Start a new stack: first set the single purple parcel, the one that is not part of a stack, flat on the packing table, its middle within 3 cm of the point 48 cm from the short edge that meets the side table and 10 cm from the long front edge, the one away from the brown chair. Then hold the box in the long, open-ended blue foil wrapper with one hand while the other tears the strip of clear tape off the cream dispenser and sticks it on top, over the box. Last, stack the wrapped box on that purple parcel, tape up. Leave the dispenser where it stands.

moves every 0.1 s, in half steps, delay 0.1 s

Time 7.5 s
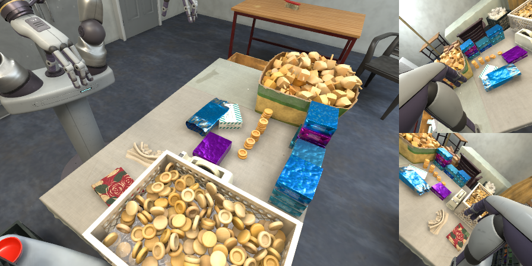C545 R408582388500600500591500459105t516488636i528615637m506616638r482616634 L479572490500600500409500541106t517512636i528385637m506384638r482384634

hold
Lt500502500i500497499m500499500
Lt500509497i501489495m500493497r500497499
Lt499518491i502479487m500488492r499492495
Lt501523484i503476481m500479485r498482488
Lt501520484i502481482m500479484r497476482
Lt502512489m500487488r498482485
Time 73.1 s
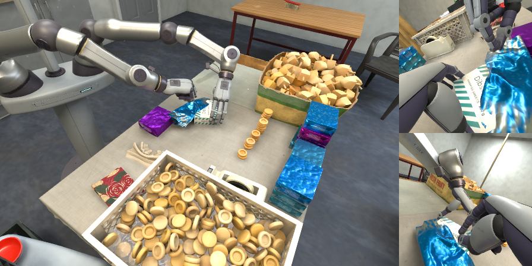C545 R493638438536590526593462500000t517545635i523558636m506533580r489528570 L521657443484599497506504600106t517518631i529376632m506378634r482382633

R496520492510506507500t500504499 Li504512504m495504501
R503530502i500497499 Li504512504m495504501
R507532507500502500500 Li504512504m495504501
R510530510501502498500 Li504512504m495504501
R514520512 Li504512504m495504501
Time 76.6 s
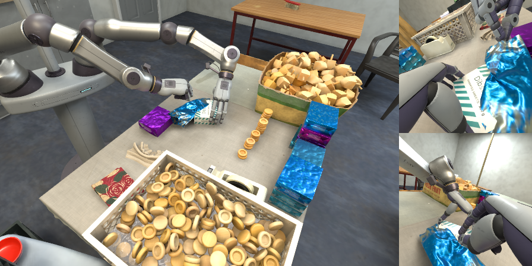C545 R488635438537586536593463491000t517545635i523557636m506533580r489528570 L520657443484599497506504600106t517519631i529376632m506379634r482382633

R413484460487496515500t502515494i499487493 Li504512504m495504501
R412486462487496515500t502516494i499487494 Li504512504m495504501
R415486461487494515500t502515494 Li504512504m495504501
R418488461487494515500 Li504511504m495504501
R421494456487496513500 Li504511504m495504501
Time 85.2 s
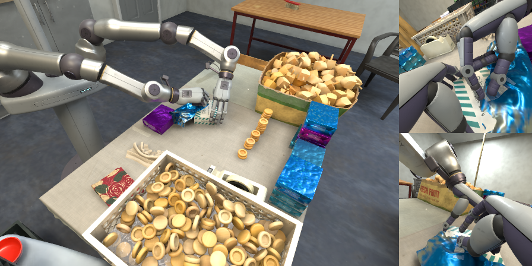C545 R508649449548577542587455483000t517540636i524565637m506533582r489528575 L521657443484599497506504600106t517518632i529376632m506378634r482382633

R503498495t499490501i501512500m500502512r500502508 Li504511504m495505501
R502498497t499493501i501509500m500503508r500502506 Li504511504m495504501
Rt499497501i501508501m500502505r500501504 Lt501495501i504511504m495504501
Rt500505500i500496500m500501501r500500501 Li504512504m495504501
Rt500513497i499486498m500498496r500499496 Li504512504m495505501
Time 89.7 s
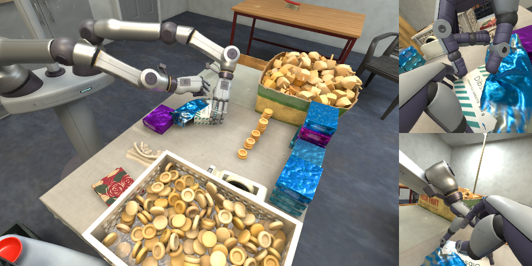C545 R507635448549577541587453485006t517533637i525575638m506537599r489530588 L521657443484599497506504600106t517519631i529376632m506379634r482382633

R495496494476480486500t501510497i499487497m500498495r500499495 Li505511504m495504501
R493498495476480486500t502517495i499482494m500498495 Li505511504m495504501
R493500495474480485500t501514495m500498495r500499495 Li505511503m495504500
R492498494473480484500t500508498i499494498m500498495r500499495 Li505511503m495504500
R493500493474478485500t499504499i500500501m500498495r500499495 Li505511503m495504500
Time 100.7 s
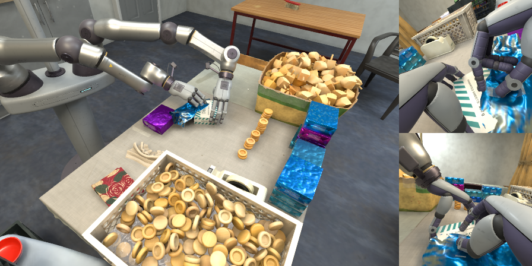C545 R505649449561578516562466430000t518537636i524567637m505536599r489531588 L521657443484599497506504600106t517519631i529376632m506379634r482382633

Li505511504m495505501
Ri500500501 Li505511504m495505501
Rt496494501 Li505511504m495505501
R500500500 Li505511503m495505501
Rt495493501 Li505511503m495505501
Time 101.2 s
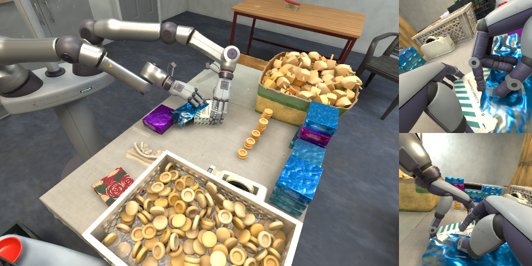C545 R505649449561578516562466429000t518537636i524567638m505536599r489531588 L521657443484599497506504600106t517519631i529376632m505379634r482382633

Li505511503m495505501
Rt496495501 Li505510504m495505501
R500500500 Li505510504m495505501
Li505510504m495505501
Li505511504m495505501
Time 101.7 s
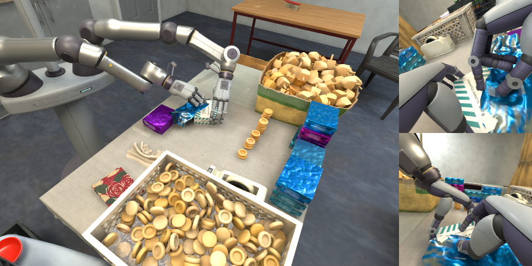C545 R505649449561578516562466429001t515534637i524567638m506536599r489531588 L521657443484599497506504600106t517519631i529376632m506379634r482382633

Rt498497501 Li505511504m495504501
Rt498498501 Li505511504m495504501
Rt499492501i501506500 Li505511504m495505501
Rt499491501 Li505511504m495505501
Ri500504500 Li505511504m495505501
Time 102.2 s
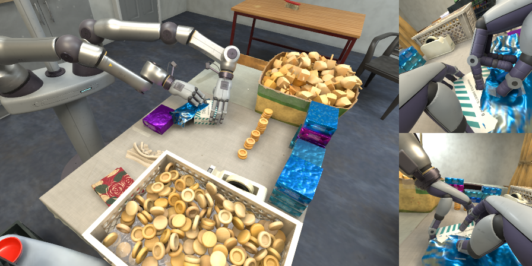C545 R505648449561578516562466429004t515533637i524570638m505536599r489531588 L521657443484599497506504600106t517519631i529376632m506378634r482382633

Rt499492500 Li505511504m495505501
Li505511504m495505501
Li505511504m495505501
R500508500t498492500i500503500 Li505511504m495505501
R500514500 Li505511504m495505501
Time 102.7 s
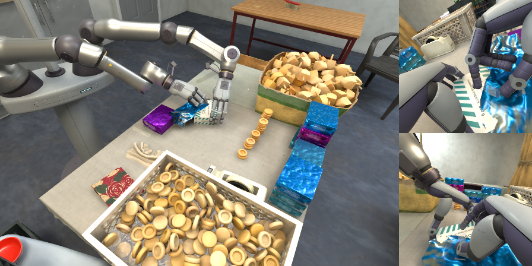C545 R505648449561578516562466429009t516529637i524572638m506536599r489531588 L521657443484599497506504600106t517519631i529376632m505379634r482382633

R501516498t498489500i500505500 Li505511503m495505501
R503514499 Li505511503m495505501
R504514498t497487501i500504500 Lt501495501i505511503m495505501
R503514499t497487501i500503500 Li505510504m495505501
R503514499 Li505510504m495505501
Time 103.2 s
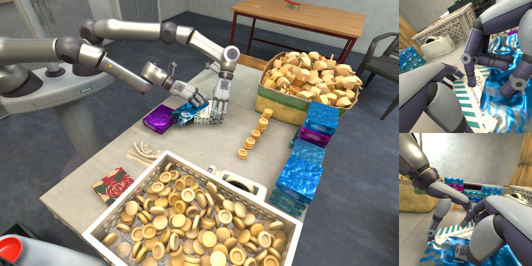C545 R506648447561578516562466429017t518524636i525578638m505536599r489531588 L521657443484599497506504600106t516519631i529376632m505379634r482382633

R503516499t496489501 Li505510504m495505501
R503516499 Li505511503m495505500
R503516499t495491501 Li505511503m495505500
R503516499t495492500 Li505511503m495504500
Rt494493500 Li505510504m495504501
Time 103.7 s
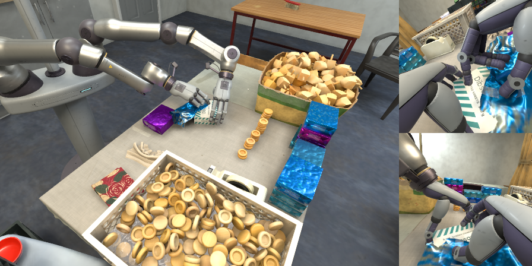C545 R507648446561578516562466429022t519519637i525580638m505536599r489531588 L521657443484599497506505600106t516518631i529377632m506379634r482382633

Rt493494500 Li505510504m495505501
R501518503t497500500i500497499m500500499 Li505510504m495505501
Rt498506499i500493498m500499496r500499497 Lt502495501i505511503m495505501
Rt498511499i499490498m500498495r500498495 Li505511503m495505501
Rm500498495 Li505511503m495505501
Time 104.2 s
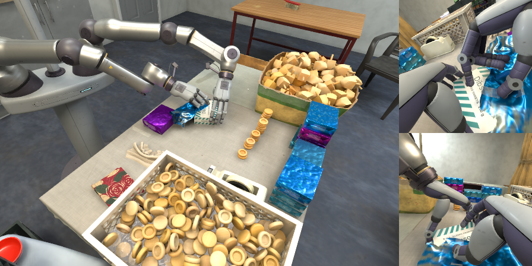C545 R507649447560578516562467429015t520524636i525575637m505536597r489530587 L521657443484599497506504600106t516518631i529376632m506378634r482382633

Rt497503500i500498500m500498495r500499495 Li505510504m495505501
Rt497499500i500499500m500498495r500499495 Lt502496501i505510504m495505501
Rt496490502i501510502m500502506r500502505 Li505510504m495505501
Rt496487502 Li505511504m495505501
Rt495486502m500503507 Li505510503m495504501
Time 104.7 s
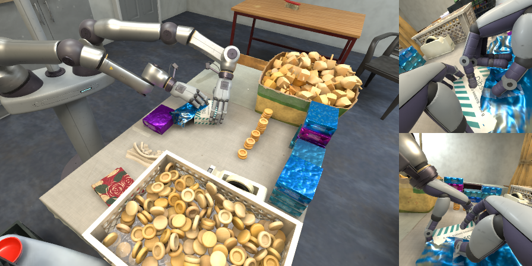C545 R507649446561578516562466429007t520530636i525575638m505534594r489529584 L520657443484599497506504600106t517519631i529376632m505379634r482382633

Rt494486501 Li505510503m495504501
Rt494485501 Li505510503m495504501
Rt493484501 Li505510504m495504501
Rt493484501 Li505510504m495504501
Rt493485501 Li505510504m495504501
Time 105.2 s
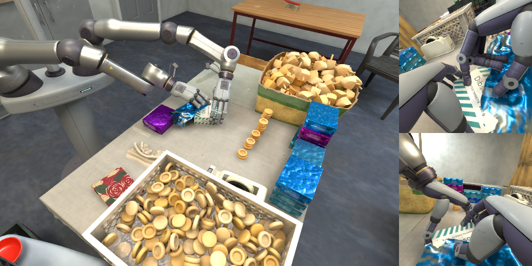C545 R507648446561577516562466429016t519525636i525580638m505536599r489531588 L521657443484599497506505600106t518519631i529377632m506379634r482382633

Rt493486501 Lt500495501i505510503m495504500
R499514504499500502500 Li505510503m495504500
Rt492487501 Lt499494502i505510503m495504501
R499514504 Li505509503m495503501
R501512503 Li505509503m495504501
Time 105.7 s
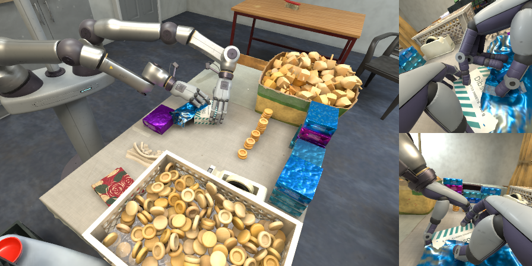C545 R507648446561578516561466429019t518522637i525580638m505536599r489531588 L521657443484599497506505600106t517519631i529377632m505379634r482382633

R502510501t492488500 Li505510503m495504501
R506510499496498499500 Li505510504m495504501
R507510497495498497500t496497500i500499500 Lt499495501i505510504m495504501
R506512495t498500500i500498500 Li505510504m495505501
R508514496497500498500t500510499i499493499m500499498r500499498 Li505511504m495505501
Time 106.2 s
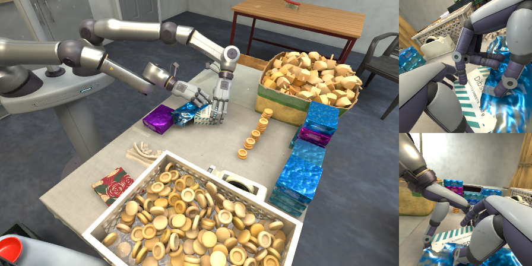C545 R509647445562577515562464430024t517517638i525579638m505536599r489531588 L521657443484599497506504600106t516518632i529376632m506378634r482382633

R509514494495500494500t500511498m500499496r500499496 Lt501495501i505511503m495505501
R508512496493500493500m500498495r500499495 Li505511503m495505501
R508508496495500494500m500498495r500499496 Li505510503m495505501
R509504497495500494500t499504500i500495499m500499496r500499496 Li505510504m495505501
R508504496495500494500t499504500i500494499m500499496r500499496 Li505510504m495505501
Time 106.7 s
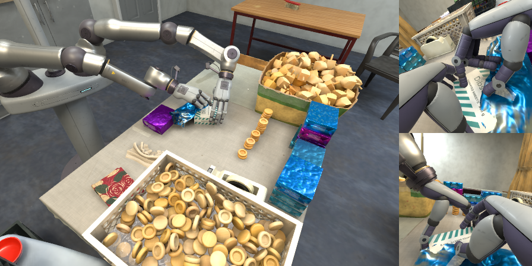C545 R511649444565575512560459431007t518529635i524573637m505534593r489529583 L521657443484599497506504600106t517518631i529376632m505378634r482382633

R508504496495500494500t499505499i500493498m500499495r500499495 Li505510504m495505501
R508504496496500492500t499506499i500493498m500499495r500500496 Li505511504m495505501
R508504496497500493500t499506499i499494499m500499495r500500496 Li505511504m495505501
R509504494496500495500t500506499i500495499m500499496r500500496 Li505511504m495505501
R508502496495500494500t500506499i500495499m500499496r500500496 Li505511503m495505501
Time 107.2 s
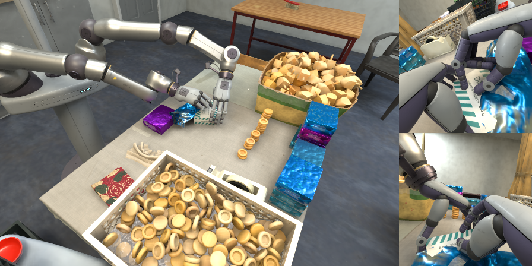C545 R513650442569572509558453433000t518538634i523562635m506533586r489529576 L521657443484599497506504600106t517518631i529376632m505378634r482382633

R508502496495500494500t500507498i499494498r500500497 Li505511503m495505501
R505502496t500506498i500494498m500500498r500500498 Li505511503m495505501
R503502499499500497500t499491503i501510504m500504515r500502515 Li505510504m495505501
Rt499494503i501508504m500503513r500501513 Li505510504m495505501
Rt499493503i501509504m500504513r500502513 Li505510504m495504501
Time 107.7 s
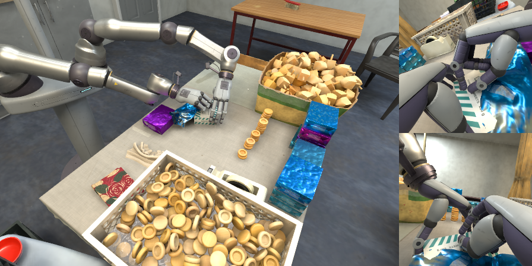C545 R514650441572569507556449434000t518541634i523562636m506533590r489529580 L521657443484599497506504600106t517518631i529376632m505379634r482382633

R499502502t499499501i500499500m500501504r500501503 Li505511504m495504501
Rt498495502i500501501m500501503r500501502 Li505511503m495505500
Rt498494502i500501500m500501502 Li505511503m495505500
Rt498493502m500501502 Li505510503m495505500
R499500502t498493502 Lt499495501i505510504m495504501
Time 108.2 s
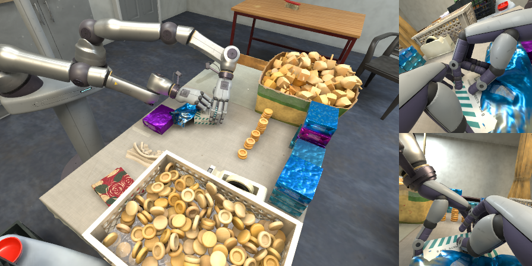C545 R514650441572569507556449434000t518539636i524567638m506536597r489531588 L521657443484599497506504600106t517519631i529377632m505379634r482382633

R498494503501500503500t497492501 Li505510504m495504501
R494486505504500505500t497492501 Li505510504m495504501
R489478509505500506500 Li505511503m495505501
R480474515508500510500t499498500 Li505511503m495505501
R469480525510500514500t501503499 Li505510503m495505501
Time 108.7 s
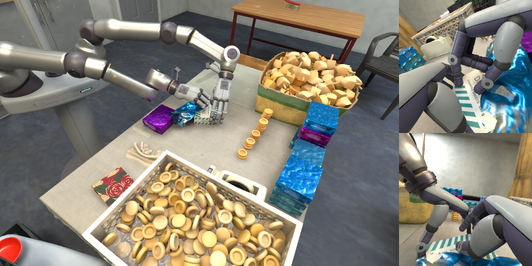C545 R512646443569571509557453433004t515531637i524567638m506536598r489531588 L521657443484599497506504600106t517519631i529376632m506379634r482382633

R461482529511500515500t501504499 Li505510504m495504501
R458486532512500518500 Li505510504m495504501
R462488527510500517500t501502500 Li505510504m495504501
R471494521508500513500 Li505510503m495505501
R481496514504500508500 Li505510503m495505501
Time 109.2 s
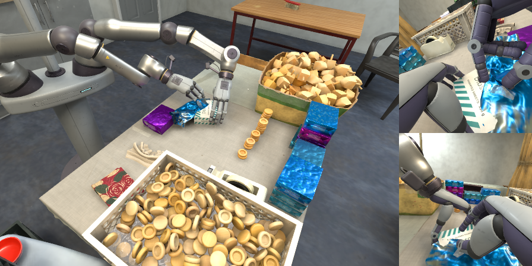C545 R502643451559579517562468429001t516535637i524567638m506536598r489531588 L520657443484599497506504600106t517519631i529376632m505379634r482382633

R493498507502500504500 Li505510503m495504501
Li505510504m495504501
Li505510504m495504501
Li505510504m495505501
R502506497498500499500 Li505510503m495505500
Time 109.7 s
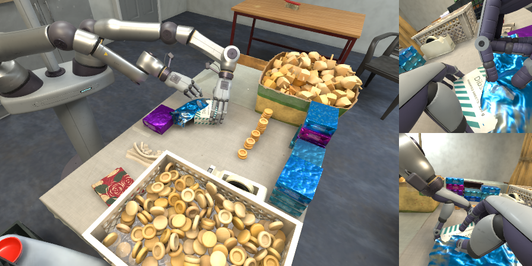C545 R500642452557580518563471428000t516535637i524567638m505537598r489531588 L521657443484599497506504600106t517518631i529376632m505378634r482382633

R506514492498500496500 Li505510503m495505500
R510522490496500495500 Li505510503m495504500
R508522488496500495500 Li505510503m495504501
R506524492498500496500 Li505510503m495504501
R503524495 Li505510503m495504501
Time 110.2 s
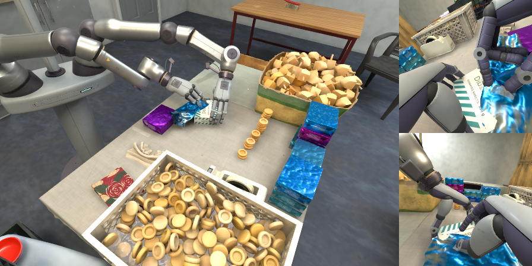C545 R502647450560579516562467429000t516535637i524567638m506537598r489531588 L520657443484599497506504600106t517519631i529376632m505379634r482382633

R501522498 Li505510504m495505501
R500516500 Li505510504m495505501
R500514500 Lt500495501i505510504m495505501
Rt497497501 Li505510503m495505501
R500502500 Li505510503m495505501
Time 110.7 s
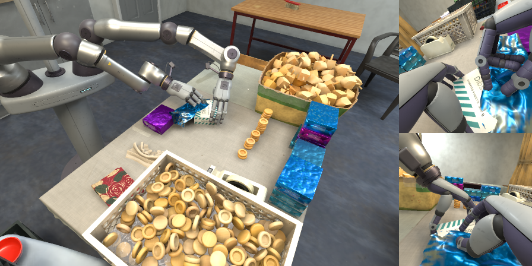C545 R503650450561578516562466429000t519539636i524567638m505537598r489531588 L521657443484599497506504600106t516518631i529376632m505379634r482382633

R499486502t496495501 Li505510503m495505501
R503480492t496494501 Li505510503m495504501
R513486475498500499500t498497500 Li505510504m495504501
R512502472t500501500 Li505510504m495505501
R507516486 Li505510504m495505501
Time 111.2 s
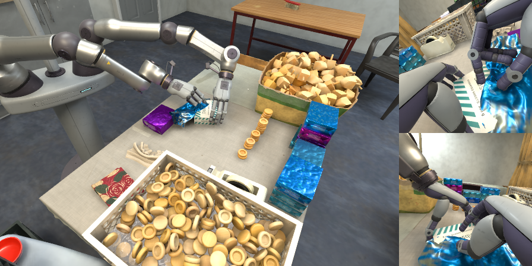C545 R504647446561578515562466429002t515533637i524567638m506537598r489531588 L521657443484599497506504600106t517518631i529376632m505378634r482382633

R502518497 Li505510503m495505501
R500518500t501501500 Li505510503m495504501
R499514502 Li505510503m495504501
Rt498497500 Li505510504m495505501
R499502502t497495501 Li505510504m495505501
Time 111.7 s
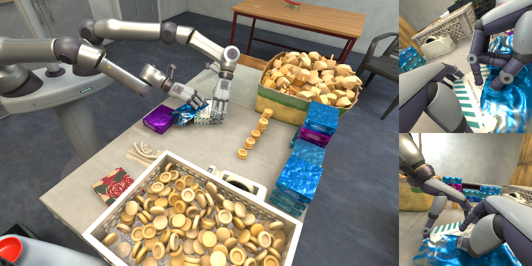C545 R505650445561578515562466429000t519539636i524567638m506537598r489531588 L521657443484599497506504600106t516518631i529376632m506378634r482382633

R500486500t496494501 Li505510504m495505501
R504480491 Li505510504m495505501
R513486475 Li505510503m495505501
R515502471t500501500 Li505511503m495504501
R507516486t501501500 Li505510503m495504501
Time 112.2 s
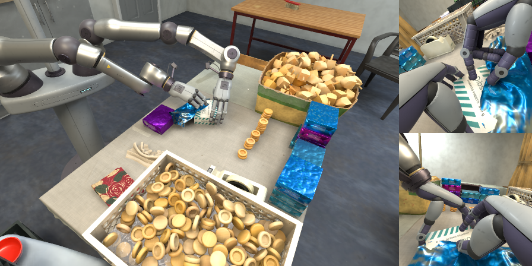C545 R506647442560578515562466429002t515534637i524567638m506537598r489531588 L521657443484599497506504600106t517518631i529376632m506379634r482382633

R502520497 Li505510504m495504501
R500516500t501501500 Li505510504m495505501
R499514502 Li505510504m495505501
Rt498498501 Lt501495501i505510503m495505500
R499502502t497496501 Li505510503m495505500
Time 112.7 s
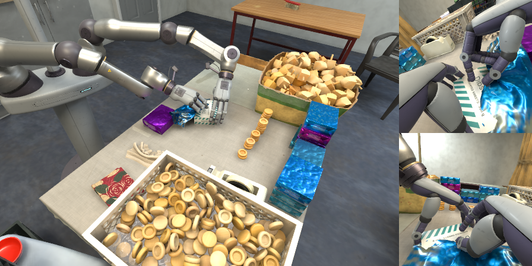C545 R507650441561578515562466429000t519539636i524567638m506537598r489531588 L521657443484599497506504600106t516518631i529376632m506378634r482382633

R499486502t496495501 Li505510504m495504501
R505480493t496494501 Li505510503m495504501
R513486477t498497500 Li505510503m495504501
R513504475t501500500 Li505510503m495505501
R506516487t501502500 Lt499495502i505510504m495505501
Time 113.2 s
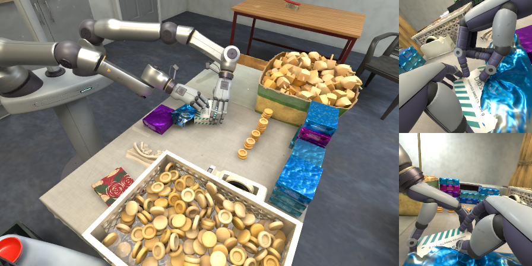C545 R508647438560578515562466429002t515533637i524567638m505537598r489531588 L521657443484599497506504600106t517518631i529376632m505379634r482382633

R502520497 Li505510504m495504501
R501516498 Li505510504m495504501
R500514500 Li505510503m495504501
Rt497497500 Li505510503m495505501
Li505510503m495505501
